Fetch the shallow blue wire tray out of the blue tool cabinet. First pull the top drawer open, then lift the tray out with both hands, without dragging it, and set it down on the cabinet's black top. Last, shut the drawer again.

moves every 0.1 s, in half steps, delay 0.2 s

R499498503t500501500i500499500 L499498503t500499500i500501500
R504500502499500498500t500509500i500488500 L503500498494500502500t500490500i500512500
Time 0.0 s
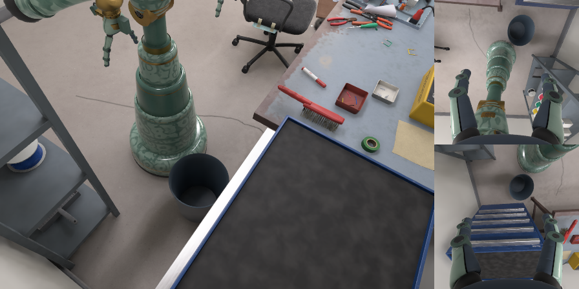C557 R454623388500600500554501584083t500451596i500549597e401607408 L517625444500600500446500416084t500550596i500451597e538590503

R509504499499500496500t500512500 L509500492486502505500t500488500
R518506495498500494500t500511500i500489500 L515502483479504508500t500489500i500511500
R525508490499500491500t500508499i500491499 L521502474470504509500t500492499i500509499
R530510487498500490500t500507500i500496500 L524504468464502511500t500493500i500504500
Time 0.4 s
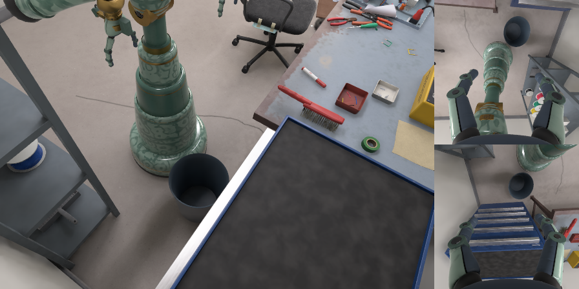C557 R456624387502600499554500584067t500460597i500538597e401607407 L519625442498600493445493417068t500540597i500461597e539591504

R530510487498500490500i500496500 L524506468462504512500i500504500
R529508485498500490500t500501501i500490500 L524508468464504511500t500499501i500510500
R529506485498500490500t500516499i500468492 L523508470464502511500t500484499i500532492
R529506485498500490500t500501500i500500499 L522508468462502509500t500500499i500501500
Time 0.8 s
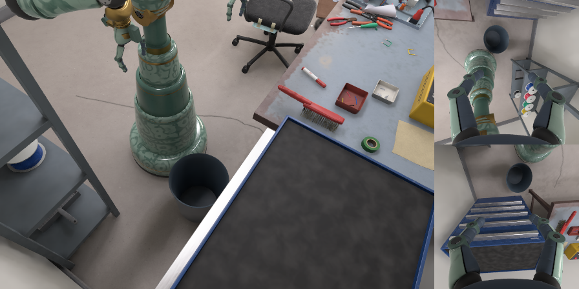C557 R462626384509600498554497584054t500468597i500533597e402604406 L524627434489594468444468423055t500532597i500467597e542597508

R529504485498498490500t500499499i500508500 L523510470462502509500i500493500
R529500482496500491500 L521510471462500509500
R528498481496500491500 L519508472461500507500t500503500
R525494480497500492500 L518508470461498507500i500496500
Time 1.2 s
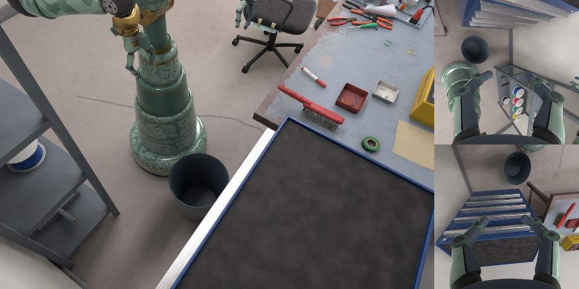C557 R469627379516599497553494584044t500471597i500526597e405601405 L529629426482581445446445436045t500530596i500475597e544605511

R522488480497500492500i500501500 L517508471463496506500
R520482479495500493500 L517508471463496506500
R514476478495500496500 L517506471462494505500
R508472480495500496500 L515504473463492506500
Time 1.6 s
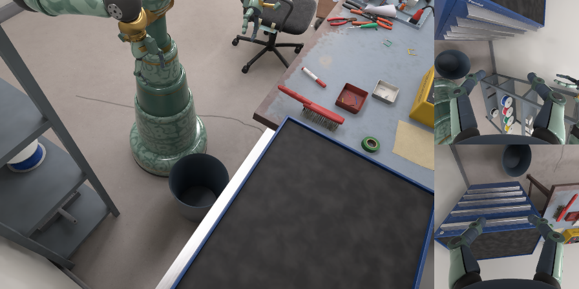C557 R474626374522597494553493584051t500469596i500531597e408597404 L533630419480562424451427453052t500532596i500469597e544614514

R506470481 L513502474463490506500
R503468483496500498500 L512502472463488506500
R501466484496500498500 L512500472464486508500
R501466484495500496500 L514498471467484508500
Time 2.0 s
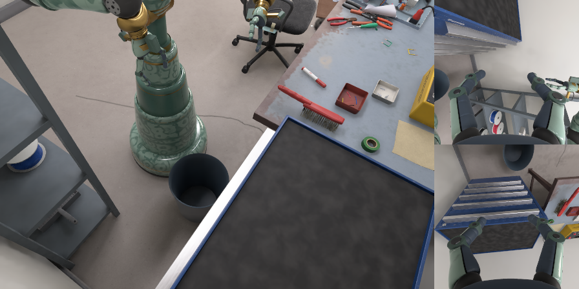C557 R477621369524597492553494585051t500469596i500531597e412593403 L536631412483538409457414472052t500532596i500469597e542623514

R501466484495500496500 L513494469468482510500
R501468484495500496500 L513490469470478513500
R501468484493502497500 L512486468474476515500
R501466484493502497500 L512482468476476519500
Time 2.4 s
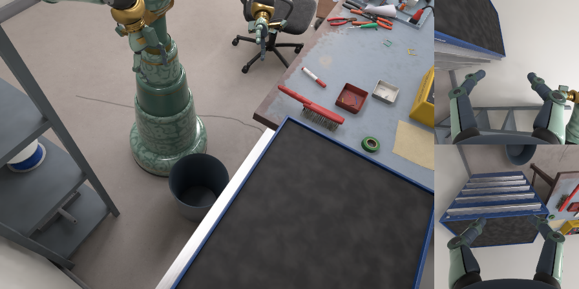C557 R477614365526596488553496585051t500469596i500531597e414590403 L540630404493514401465407489052t500532596i500469597e538631511

R504466485495500496500 L513478466480476521500
R504468485494500495500e518490497 L518474466485476525500
R504468485494502495500 L519472465491478528500
R503472486494502495500 L517472471498482528500
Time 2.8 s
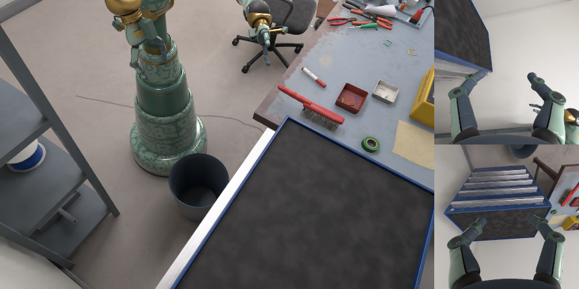C557 R478607361529594484553498585051t500469596i500531597e416586403 L544626396510498401480402500052t500532596i500469597e528639502

R502476492 L514476478502488523500
R501484497496500498500 L509484489500492514500
L503492498
hold
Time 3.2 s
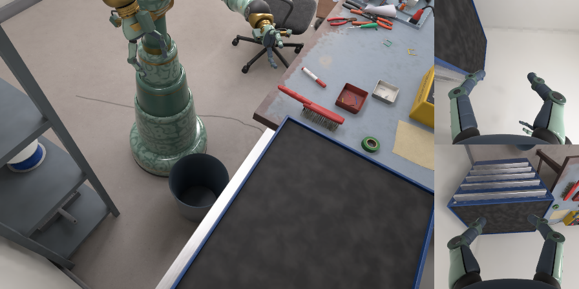C557 R479602357532593481554499584051t500469596i500531597e419584403 L547621390522500402498400500052t500532596i500469597e519638491

L498496504500500500500
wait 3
R499496506 L497496507
R497496507 L497496509
R498496508 L497496509
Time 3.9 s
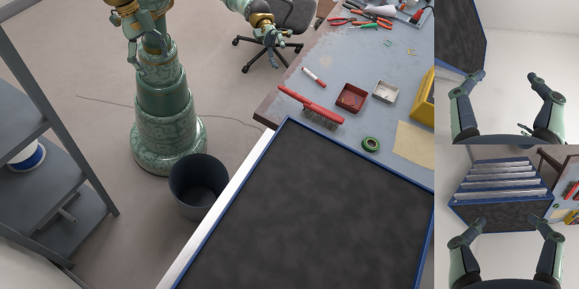C557 R479602357532593480554500584051t500469596i500531597e419584403 L548621389523500403500400500052t500532596i500469597e518637489

hold
hold
R498498504
R498500504 L498500504
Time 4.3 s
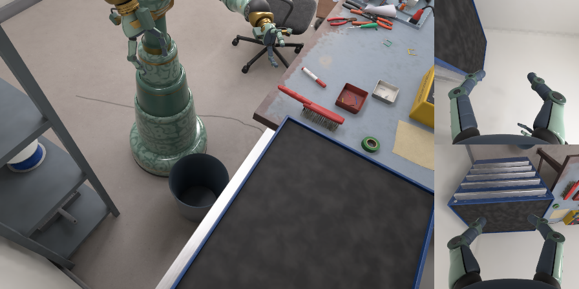C557 R479601357532593480554500584051t500469596i500531597e419584403 L547621390523500403500400500052t500532596i500469597e518638490

R498508504e506500501 L498508504e499506496
R499518503e505506504 L498518504e497518495
R501526504e505514504 L498526504e495528493
R501532504e504522502 L498532504e498536494
R499540506e504530502 L498540504e498542494
